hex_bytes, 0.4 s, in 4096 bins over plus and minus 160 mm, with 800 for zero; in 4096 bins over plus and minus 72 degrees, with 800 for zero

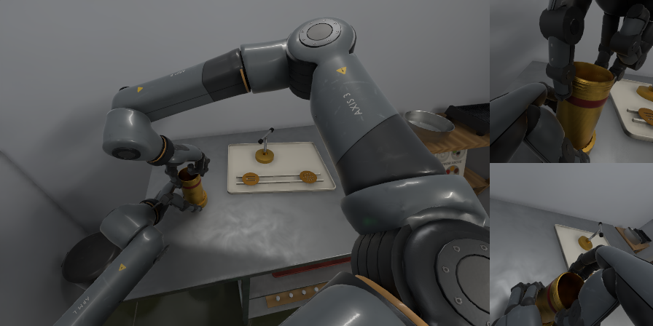R -154 399 383, 0 100 -1, 66 1 75, 51, tips 16 13 124, 27 81 125, 6 80 124, -14 42 56. L -157 490 381, 64 69 34, 44 4 -90, 63, tips 16 -7 124, 27 -83 124, 6 -89 124, -13 -41 58. Base. Head -32 42. Camera 1332, 0 67 74, 100 0 0

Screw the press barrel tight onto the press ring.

7FB800807802812D1BA007FC80A80080080080B8008008008008008008008008008008008007FE800800800800800800800800800800800800800800800800800
